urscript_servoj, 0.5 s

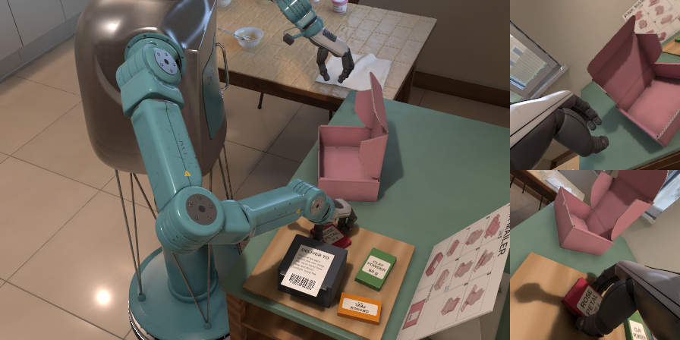R joints 46 62 -73 108 53 -33 10, 430 -241 824, 1 1 -100, 75 66 1, 51, tips 15 10 124, 21 76 125, 4 76 125. L joints 57 56 -63 136 35 -81 62, 432 185 991, 7 -1 -100, -98 18 -7, 22, tips 16 -28 124, 21 -66 125, 5 -65 125. Torso joints 345. Base. Camera 345 -1098 1780, -8 74 -66, 100 9 -2
servoj([0.7958, 1.0902, -1.2767, 1.8808, 0.9232, -0.5780, 0.1742]) # right
rq_move(120) # right
set_thumb([0.015, 0.010, 0.124]) # right
set_index([0.021, 0.076, 0.125]) # right
set_middle([0.004, 0.076, 0.125]) # right
servoj([0.9983, 0.9741, -1.0925, 2.3674, 0.6149, -1.4173, 1.0862]) # left
rq_move(196) # left
set_thumb([0.016, -0.028, 0.124]) # left
set_index([0.021, -0.066, 0.125]) # left
set_middle([0.005, -0.065, 0.125]) # left
set_torso([0.345])
set_base([0.000, 0.000, 0.0000])

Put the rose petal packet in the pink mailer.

servoj([0.8982, 1.1844, -1.2107, 2.0468, 1.0367, -0.7232, 0.1896]) # right
rq_move(160) # right
set_thumb([0.016, 0.028, 0.122]) # right
set_index([0.021, 0.066, 0.123]) # right
set_middle([0.004, 0.070, 0.124]) # right
rq_move(197) # left
set_thumb([0.015, -0.029, 0.124]) # left
set_middle([0.005, -0.066, 0.125]) # left
set_base([0.000, 0.000, -0.0001])
